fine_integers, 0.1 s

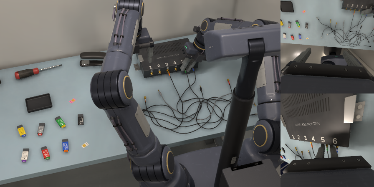R 605 -92 35, 0 43 -90, 1 -90 -43, 17. L 392 182 347, 0 0 -100, 0 -100 0, 110. Camera -687 410 1446, 64 -15 -75, -24 -97 -1
60461,-9170,3453,-26986,-98,4,1671,39216,18199,34726,-31408,-10,29,11000

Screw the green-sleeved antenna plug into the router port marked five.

60476,-8974,3514,-28669,-98,-56,2222,39233,18287,34707,-31414,-14,15,11000
